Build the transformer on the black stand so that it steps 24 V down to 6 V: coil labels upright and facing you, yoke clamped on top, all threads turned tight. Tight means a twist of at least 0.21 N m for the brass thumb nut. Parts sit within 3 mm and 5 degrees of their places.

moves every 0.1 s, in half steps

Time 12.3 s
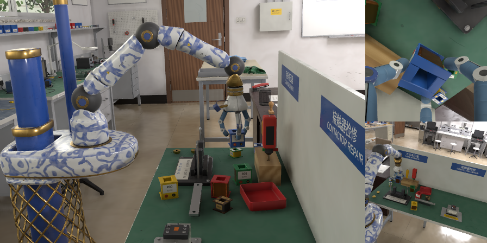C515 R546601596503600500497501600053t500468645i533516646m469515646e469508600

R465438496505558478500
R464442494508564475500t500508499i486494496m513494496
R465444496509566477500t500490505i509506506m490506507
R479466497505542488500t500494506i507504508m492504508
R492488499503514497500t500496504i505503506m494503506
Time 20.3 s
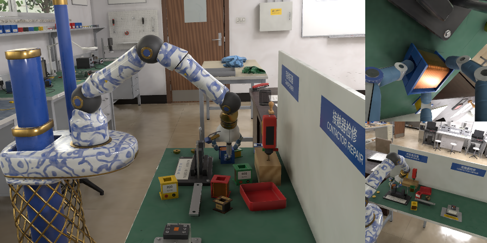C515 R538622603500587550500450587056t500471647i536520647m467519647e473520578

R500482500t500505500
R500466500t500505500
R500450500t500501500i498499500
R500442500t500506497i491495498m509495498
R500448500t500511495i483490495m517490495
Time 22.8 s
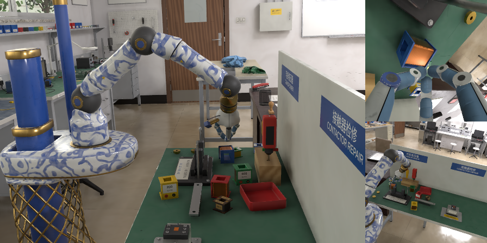C515 R538608602500587550500450587008t500489647i510506647m489507646e468513579

R502522477t500482500i515508500m486508500
R502522480500498500500t500482500i516509500m484509500
R501514489500498500500t500482500i517509500m484509500
Rt500483500i516509500m484509500
hold
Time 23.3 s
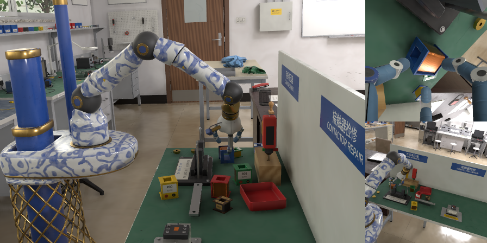C515 R539612598499586550499450586060t500461647i533519647m467519647e470517576

R500498500
hold
Rt500499500
hold
hold
R500510506
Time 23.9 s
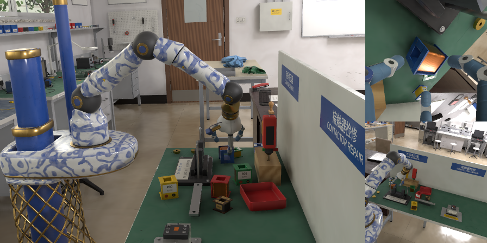C515 R539612598500586550499450586073t500455647i539522647m461522646e470517576

R499520514
R500528518498498501500
R498534520
R500534518500500500500
R499528517
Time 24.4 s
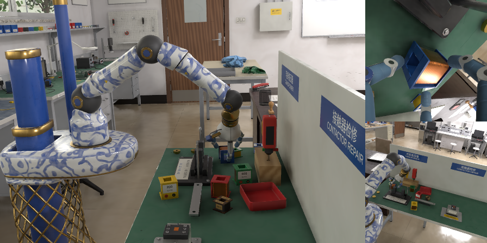C515 R539621603499587550498450587073t500455647i539522647m461522646e473520577

R499522514
R501514510
R500508506
hold
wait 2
R500500500t500505500i496498500m504498500
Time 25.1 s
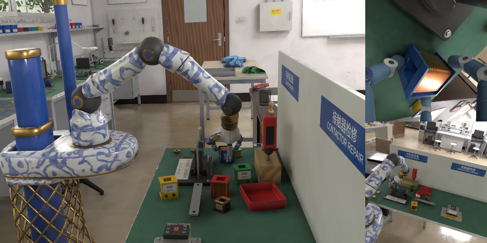C515 R539624605499587550498450587073t500455647i539522647m461522646e474521578

R500502500
Rt500505500i496498500m504498500
Rt500501500i496498500m504498500
R500500500i499500500m504498500
Rm504498500
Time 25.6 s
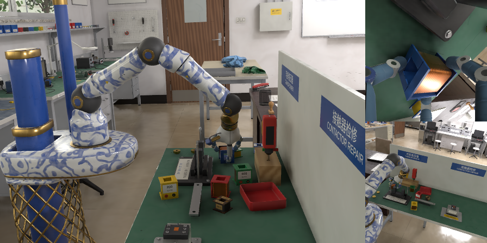C515 R539624605499587550498450587065t500459647i536521647m466519647e474521578

Rm504498500
Rm504498500
Rt500504499i495497499m504498499
Rt500511498i487492497m511493497
Rt500517496i479488494m519489493
R500494500t500518495i478487493m521488492
R500488500
R500476500i479489493m520490492
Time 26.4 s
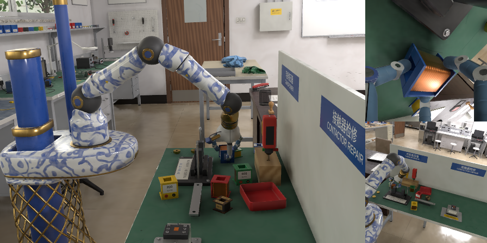C515 R539622605499587550498450587051t500470644i534516646m470513646e474521578

R500468500t500511497m520491492
R500460500t500502499
R500456500t500499501i478495493m521497493
R502460499i478496493m521498493
R499472498e495486510
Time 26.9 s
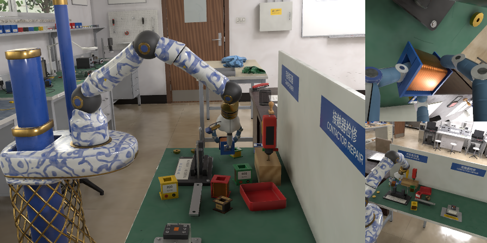C515 R539612605499587550498450587046t500474643i534513646m470509645e471516579

R499484498t500502499m521499493
R500494500
Ri478497493m522499493
Rt500501500
hold
R500498494493500501500
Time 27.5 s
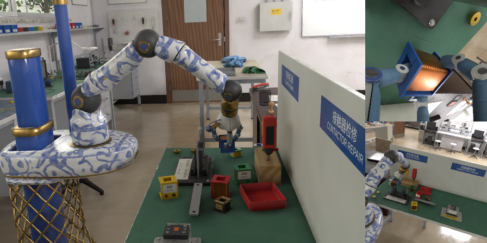C515 R539611605499587550498450587046t500475643i534513646m470510645e471515580

R504500489481502503500m522500493
R504500486470502502500
R504500483463502503500i477498493m523500493
R506500482459502504500
R506500482456502504500
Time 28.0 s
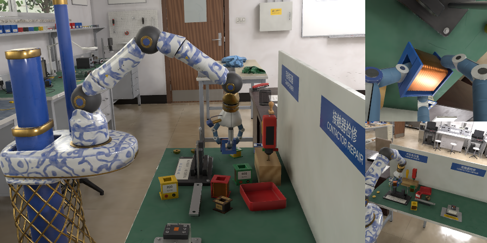C515 R540613600497597524501476597046t500476643i534513646m470511646e471512591

R505500485456502504500
R505500488456502504500
R507502486454502502500
R505504488454502502500m523499492
R504504489454502502500
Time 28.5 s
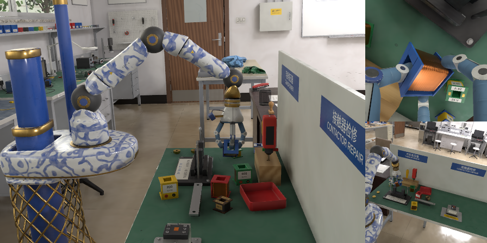C515 R541614595494598483503517599046t500476643i534514646m470511646e474514608

R505504488454502502500t500499500
R504506489456500501500
R504508489456500501500i477497493
R504510489454502502500t500501500i476496493
R505514490454502502500
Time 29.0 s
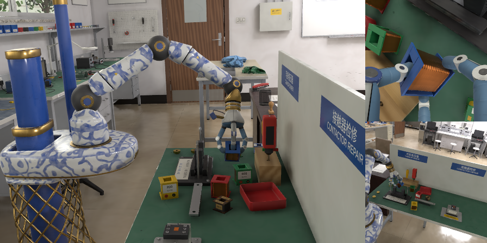C515 R542616591492585449504552586048t500474643i534516646m470513646e478524625

R503516492455500499500t500502499i480492493m520493492
R502518493455500499500i480491493
R500524497457502500500
R500532500462500501500i479493493m520494493
R500532500470500502500m520495493
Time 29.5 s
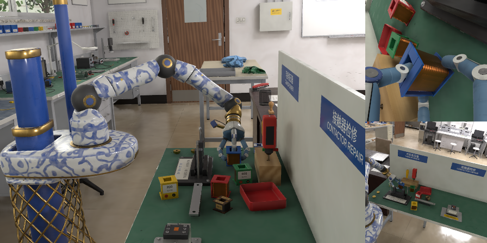C515 R543623587490555417504584555046t500476642i534515646m470512645e481544638

R498524501480500499500
R498514501489500499500
hold
Ri478494493m521496493
Ri479493493m520494493
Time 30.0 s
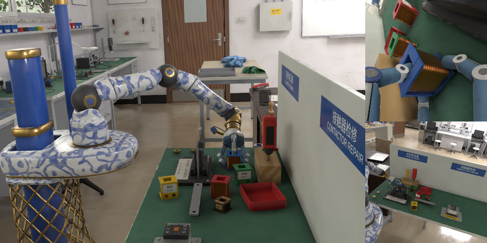C515 R543626587490546412504589546046t500476642i534515646m470512645e482552640

hold
hold
R499500498i489496497m510497497
Ri500500501m500501500
R500500500t500499500i501501500m499501500
Rt500498500i501501500m499501500
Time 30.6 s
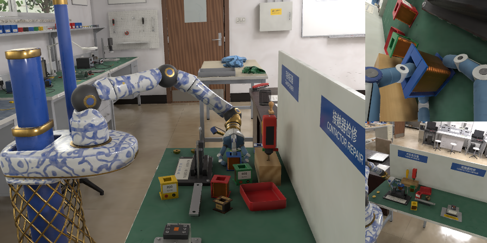C515 R543627587490546412504589546049t500476642i535516647m468513646e482552640

R500496500t500497500i501500499
R500494500t500497501i502501500m499501500
R498492501t500487502i507506500m494506500
R498492501t500480503i510509500m490510500
R500494500t500482503i507508500m491509501
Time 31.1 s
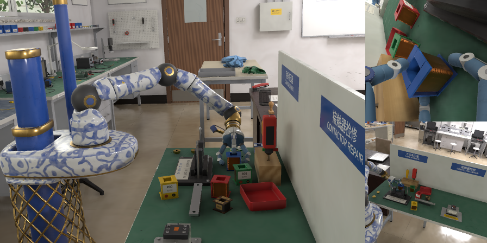C515 R543625587490546412504589546067t500463645i541521646m463518646e482551640

R502494499t500489502i502504500m494506501
Rt500495501i499501500
Rm499502500
Rm500501500
hold
R499496498t500497500i501501500m498502500
R499476498t500493500i504503500m495503500e492484507
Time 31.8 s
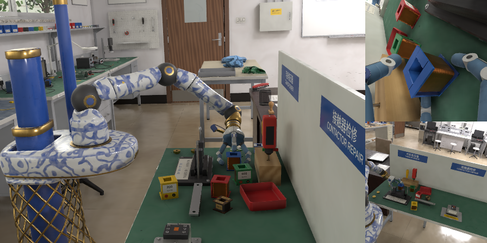C515 R543624587490546412504589546083t500451647i544525646m457525647e482550640

R500454500502500499500t500494500m495503500
R498436501503504495500
R499430498508508488500
R499448498518514474500
R499472498526522462500
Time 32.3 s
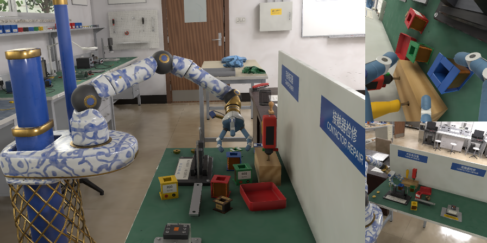C515 R543609587491554416517584552094t500445647i547527646m452527647e478536639

R497482497529528460500
R497484497529532460500
R497486497528534462500
R499488496528534465500
R499488493529536467500
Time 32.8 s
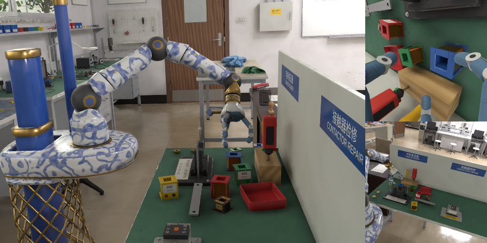C515 R543606587493577437561553559094t500445647i547528646m452527647e474522632

R498488494531538468500
R499486493532540473500
R499488493532542475500
R502490493531544478500
R502490490530544480500
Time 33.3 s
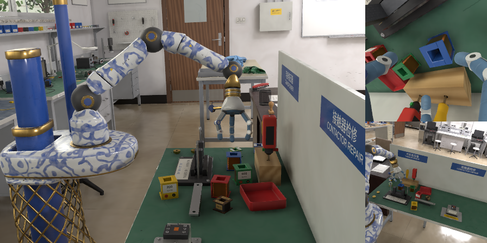C515 R543603587495593465591519538094t500445647i547528646m452527647e472514621

R502492487530544482500
R502500487532544485500
R503510492531542490500e507500465
R502518493528538492500
R500518497522528495500
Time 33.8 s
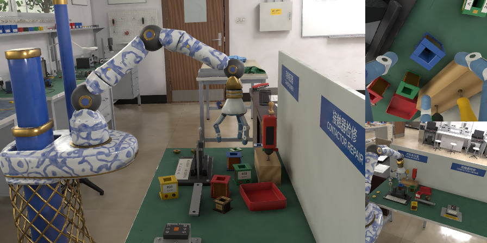C515 R544605585499600493600501500094t500445647i547528646m452527647e472512610

R497514497515520495500
R499508498507510499500
hold
R500500500500500500500
hold
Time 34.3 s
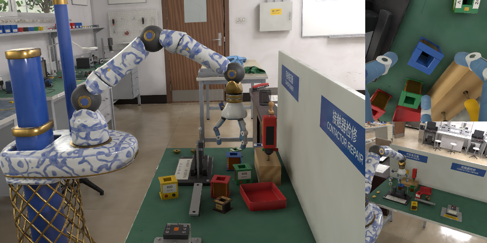C515 R544607585500600500600500490094t500445647i547528646m452527647e473512608

R500502500t500503500i497498500m502499500
R501522502t500506500i495497500m504498500
R501544502t500505500
R501550502499502498500t500505500i495497500m504498500
R501544502t500505500i496497500m504498500
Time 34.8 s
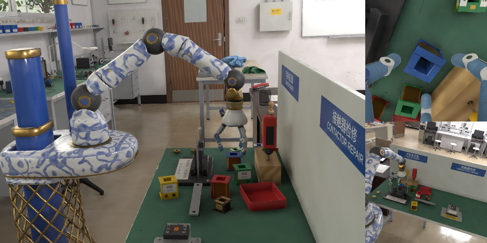C515 R544613585500600500599500490085t500450647i543525646m455526647e475515608

R501534502i496497500m504498500
R500526500t500505500i496498500m504497500
R497518500t500505500i496498500m504497500
R500510500t500505500i496498500m504497500
R500506500t500505500i496498500m505498500
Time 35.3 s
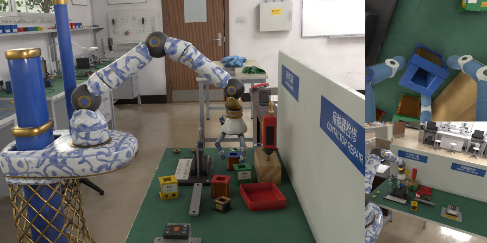C515 R544621585500600500599500489070t500458647i537521646m461522647e477518608

R500502500t500505500i496498500m505498500
Rt500505500i496498500m505498500
Rt500501500i496498500m504497500
Ri500499500m501499500
Rt500507498i492495498m508495498
Rt500514496i484491495m516491495
R500500500t500519494i479488492m522488492
hold
Rt500517495i480489493
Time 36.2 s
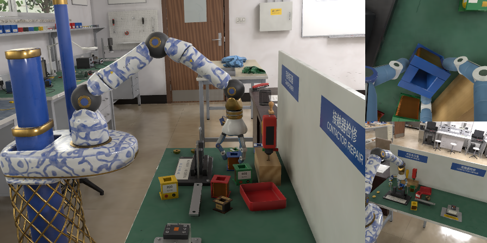C515 R544622585500600500599499489058t500464646i532518646m467519646e477518608

hold
R500490500
R500480500
R500464500
R500452500
R497442500
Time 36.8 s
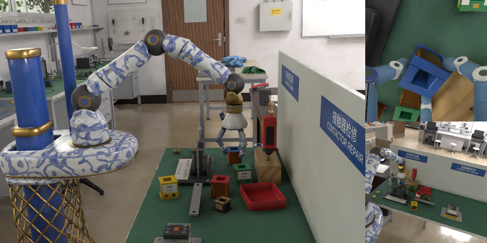C515 R544616585501600500599499489058t500464646i532518646m468519646e475515608

R500442500
R500456500
R500472500
R500484500
hold
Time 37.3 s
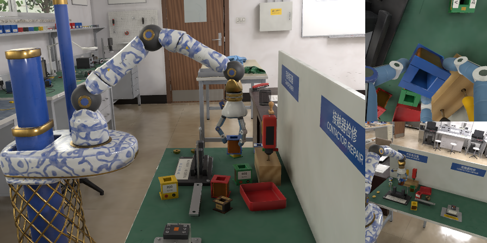C515 R544605585501600500599499489058t500464646i532518646m468519646e472512608

hold
hold
R492488499500484500500
R486478499499466498500
R480468498499450496500
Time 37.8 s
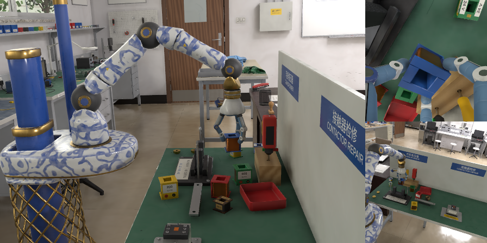C515 R542602585502600499600498507058t500464646i532518646m467519646e470509607

R479464500499436493500
R479464497495430491500e458460491
R479466497492428491500e458464494
R479466500492426491500e457464490
R477468498491426492500
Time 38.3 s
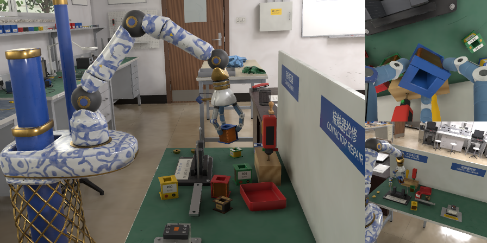C515 R537593585512599498572492569057t500464646i532518646m468519646e458498604

R479470500490424495500
R479470500489424496500
R479472497487426498500
R477474498487426500500
R477474498488426505500
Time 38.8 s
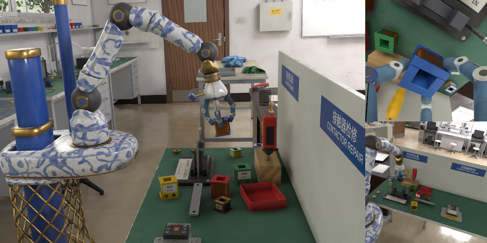C515 R531586584517599498507501600057t500464646i532518646m468519646e448492600

R476476500490426506500
R475478498491424508500
R473480499492424512500
R470484499493426514500
R469488498495426512500t500515496i479490493m520488493
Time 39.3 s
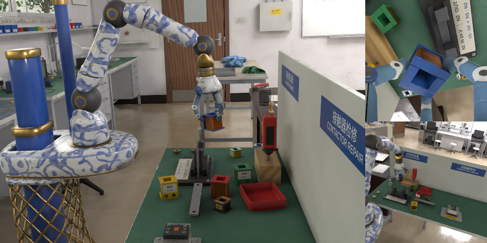C515 R523582584508600499438506579057t500464646i532518646m468519646e443489597

R466496497498424513500
R466504497500428513500
R472510498501440510500
R482514500501454504500
R486518499500462503500e498502483
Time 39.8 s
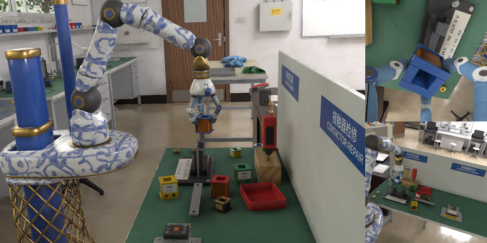C515 R515585584501600501405500532058t500464646i532519646m467519646e442489594

R490520498500466503500e496506453
R494518500501468502500e496512434
R499510498502476499500e496512446
hold
hold
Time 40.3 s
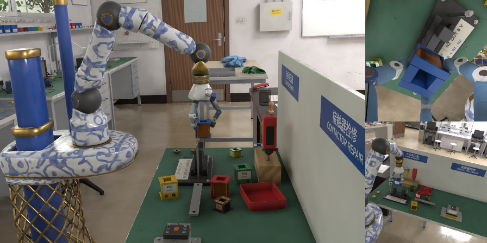C515 R514588583500600501401500511058t500464646i532519646m467519646e441491582

hold
hold
R495502515502498499500
R488508529i480489493m521489493
R486514533500498500500
R486518530500498500500
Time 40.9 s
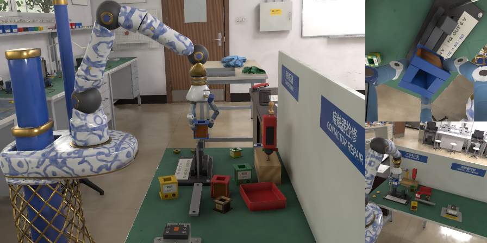C515 R512590588500600501401500510058t500464646i532518646m467519646e440490584

R493518519502498499500
R497516508
R498516501
R499516498
R500520500
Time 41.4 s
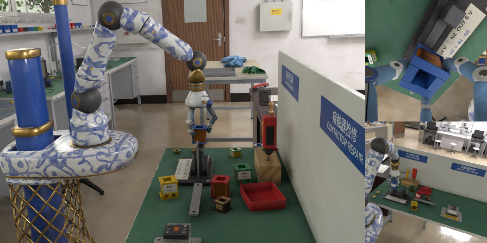C515 R511596591500600502400500509058t500464646i532518646m467519646e442491584

R500528500
R500538500
R500544500e523516480
R500540500e522518476
R500534500e517516483
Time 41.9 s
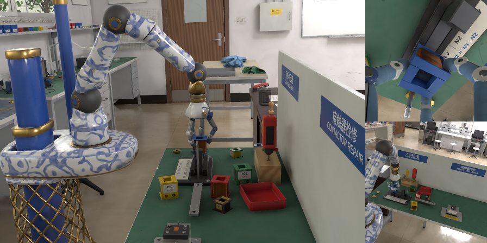C515 R511607591500600502400500509057t500465646i532519646m467519646e447495580

R500526500
R500518500
R500508500
Ri480488493m522489493
hold
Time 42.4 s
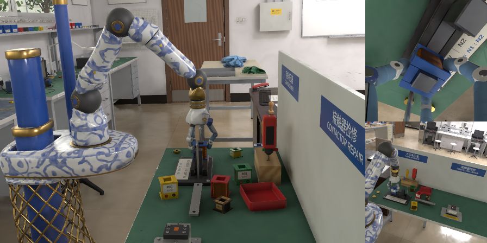C515 R511611591500600502400500509057t500465646i532519646m467519646e449497578

hold
R500500500t500508498i489494497m511494497
R500498500t500499500i499500500m500499500
Ri501501500m499500500
Rt500499500i501501500m499501500
Rt500498500i501501500m499501500
Rt500497500i502501500m498501500
Rt500492500i506504500m494503500
Ri506503500m495503500
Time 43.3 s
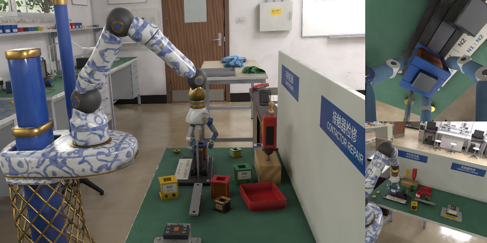C515 R511611591501600502400500509070t500457646i537522646m462522647e449497579

Ri504502500m497502500
R500496500t500498500m499501500
R500478500t500493500i506503500m494503500
R499456498500502500500t500490500i508505500m492505500
R490438482499512496500
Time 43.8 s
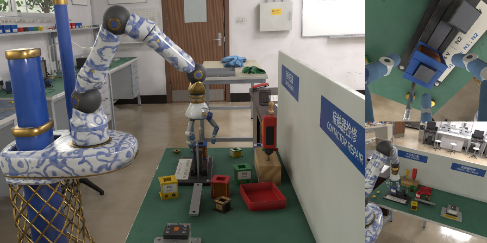C515 R511604590501600502401501511089t500447646i545526646m455526647e446495579

R482426460497526490500m496502500
R470434434496540483500i502501500
R463450413496552477500
R461466399496560477500
R460482398498564483500
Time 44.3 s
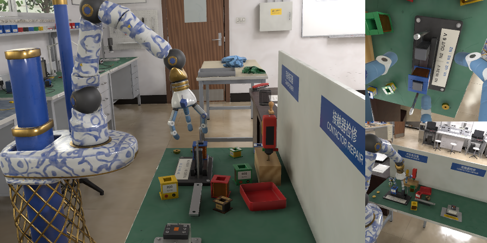C515 R503590568519598494418519554094t500445646i547528646m453527647e426485588

R455494396503566495500
R450502398507566505500
R449516401510564512500
R449530407514560517500
R455550423516550518500
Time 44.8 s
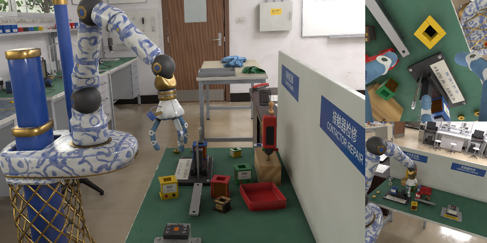C515 R490593543509599494459509591094t500445646i548528646m453527647e426486580

R465560443512540516500
R484554472506526510500
R496542493501514504500
R500524500498506501500
hold
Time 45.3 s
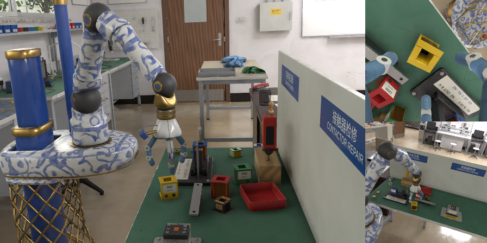C515 R485606535500600500480500598094t500445646i548528646m453527647e433492570

R498500501
hold
R500504500t500503500i497498500m502499500
R499524498t500506500i495497500m504498500
R495544497500498500500
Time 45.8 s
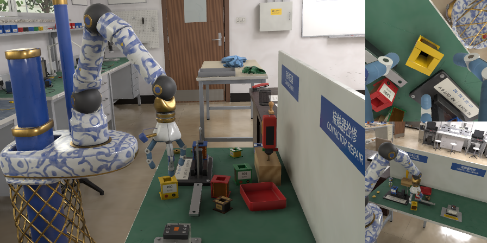C515 R485610535500600500480500598087t500448646i544526646m455526647e433493569

R495550497t500505500i495497500m504498500
R496544498t500505500i496497500m504497500
R497536500t500505500i496497500m504497500
R499526498500500500500t500505500i496498500m504497500
R500518500t500505500i496498500m504498500
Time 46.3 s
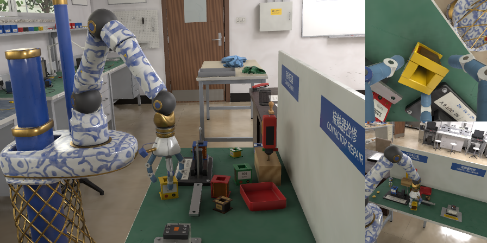C515 R484620535500600500479500598074t500456646i539522646m460523647e438497564

R500510500t500505500i496498500m505498500
R500504500t500505500i496498500m505498500
R500502500t500505500i496498500m505497500
Rt500505500i496498500m504497500
Rt500499500i499500500m504497500
Rt500499500i501500500m505497500
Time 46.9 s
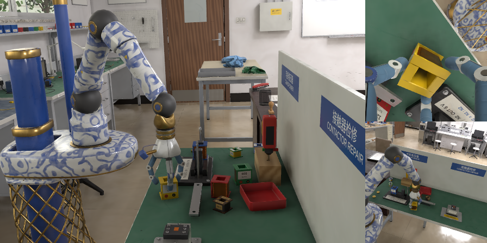C515 R484621535500600500479500598063t500461647i535520647m467519647e438498563

Rt500504499i495497499m505498499
Rt500512498i487492497m513493496
Rt500518495i479488493m520489492
Rt500518495i478488493m521488492
Rm521488492
hold
R500492500
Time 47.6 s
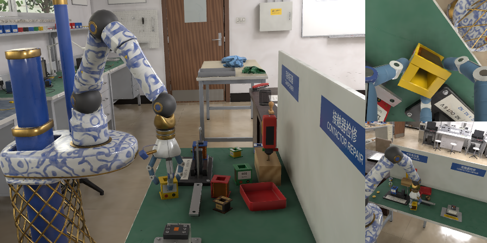C515 R484621535500600500479500598058t500464646i533519646m468518646e438498563

R500482500
R500464500
R500450500
R500442500
R500444500
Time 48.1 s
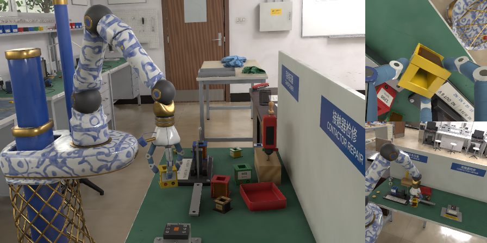C515 R484610535500600500479500598058t500464646i533519646m468518646e434494567

R500456500
R500472500
R500486500
hold
hold
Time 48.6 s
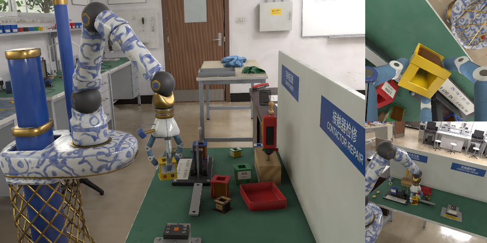C515 R484605535500600500479500598058t500464646i533519646m468518646e432492570

R509480511500514497500i479489493m521489492
R518460524498530494500
R523446536494546490500
R528440542494560484500
R528440542497568484500
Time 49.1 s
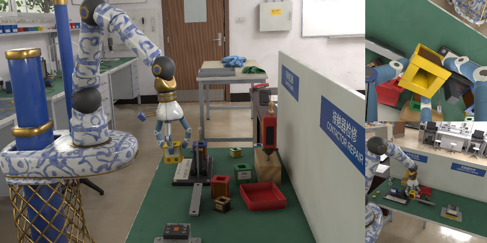C515 R490593543508599495520504598058t500464646i533519646m469518646e428487581

R529442543501570486500
R529446546508572491500
R530452548512574495500
R533460554513574500500
R534468558514572504500
